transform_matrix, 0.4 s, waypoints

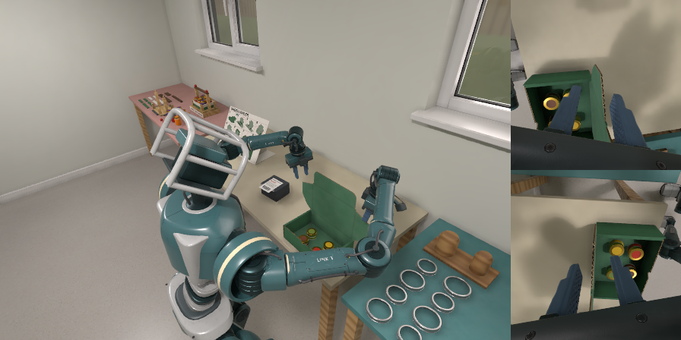R 581 -197 1061, 3 22 -98, -96 -26 -8, 36. L 569 153 1072, 16 -1 -99, 95 -27 15, 36. Base. Camera -177 -657 1829, 44 71 -55, 82 -57 -8
right matrix: 0.268 -0.963 0.028 0.581 -0.942 -0.256 0.216 -0.197 -0.201 -0.085 -0.976 1.061; gripper: 0.036
left matrix: 0.269 0.950 0.158 0.569 0.963 -0.271 -0.007 0.153 0.037 0.154 -0.987 1.072; gripper: 0.036
base: 0.000 0.000 0.000

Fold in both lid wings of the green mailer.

right matrix: -0.006 -1.000 0.006 0.585 -0.978 0.007 0.208 -0.194 -0.208 -0.005 -0.978 1.056
left matrix: 0.026 1.000 0.009 0.588 0.979 -0.024 -0.200 0.151 -0.200 0.014 -0.980 1.059
